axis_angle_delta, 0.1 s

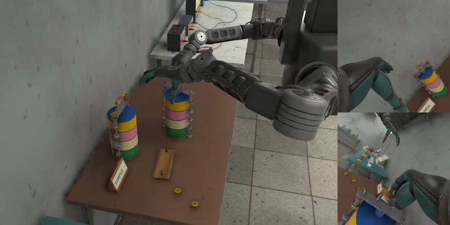R 506 -222 306, 26 37 -89, 46 76 45, 12, tips 16 32 124, 24 59 125, 7 59 126, -10 44 55. L 550 158 475, 41 -8 -91, -82 40 -41, 96, tips 15 12 123, 21 -106 124, 4 -106 125, -13 -107 122. Base. Camera 430 1193 1125, 7 -81 -58, -100 -8 -1

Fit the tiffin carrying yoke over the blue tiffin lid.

right position: 0.0 0.0 0.0; gripper: 1.8; thumb: 0.0 -0.4 0.0; index: 0.0 0.4 0.0; middle: 0.0 0.4 0.0; ring: 0.0 0.0 0.0
left position: 0.0 0.0 0.0; thumb: 0.0 0.0 0.0
base: 0.0 0.0 0.0
